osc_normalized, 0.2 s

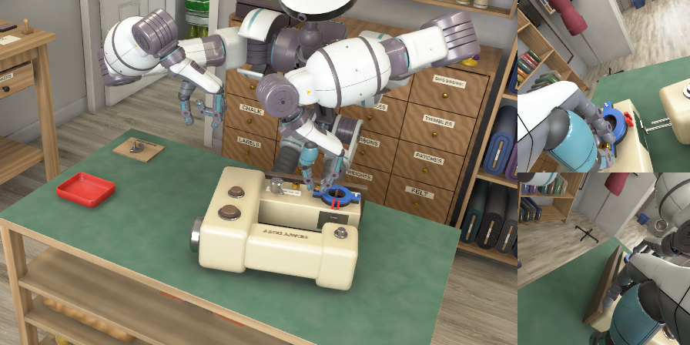R 691 -92 212, 0 0 -100, -27 96 0, 26, tips 21 26 153, 22 90 154, 9 54 93. L 701 236 138, -1 2 -100, 54 -84 -2, 7, tips 20 -40 153, 34 -66 154, 9 -70 154. Base. Camera 1873 537 874, -80 -31 -52, -41 91 8

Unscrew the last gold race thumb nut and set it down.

[0.000, 0.000, 0.000, 0.000, 0.000, 0.000, 0.56, 0.000, 0.000, 0.000, 0.000, 0.000, 0.000, 0.000, 0.000, 0.000, -0.001, -0.003, 0.008, 0.000, 0.000, 0.000, 1.00, -0.002, 0.075, 0.025, 0.012, -0.028, 0.014, 0.003, -0.030, 0.016, 0.000, 0.000, 0.000]
